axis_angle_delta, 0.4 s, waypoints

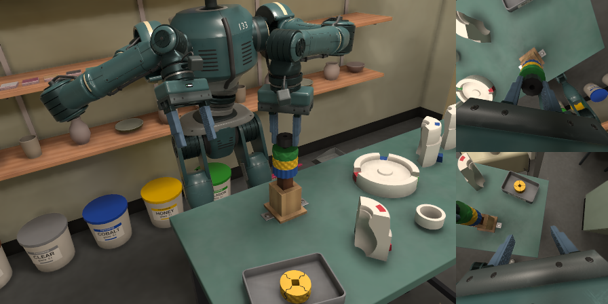R 484 -234 255, 51 0 -86, 37 -90 22, 74. L 513 -35 209, 0 0 -100, -73 -68 0, 37. Base. Camera 1102 -405 580, -81 31 -50, 40 91 -8

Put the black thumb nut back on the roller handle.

right position: 0.1 0.1 0.0
left position: 0.0 0.0 -0.2; rotation: -0.27 -0.71 -0.65 0.1; gripper: 5.2
base: 0.0 0.0 0.0
